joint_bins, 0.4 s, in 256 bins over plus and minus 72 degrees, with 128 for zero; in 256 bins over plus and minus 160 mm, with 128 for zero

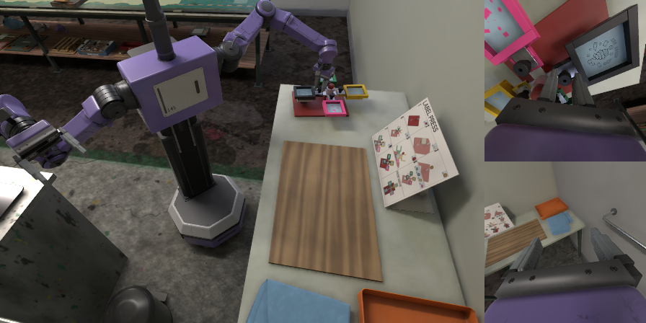R joints -14 61 -109 128 70 96 -32, 400 -413 495, 87 34 -36, 37 -93 3, 94. L joints 61 122 89 91 85 76 -131, 189 705 112, -1 0 -100, -97 -26 1, 30. Torso joints 800. Base. Camera 993 -256 986, -55 31 -77, 55 83 -5

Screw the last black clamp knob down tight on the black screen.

128 128 128 128 128 128 128 255 131 128 127 128 126 129 209 81 128 128 128 128
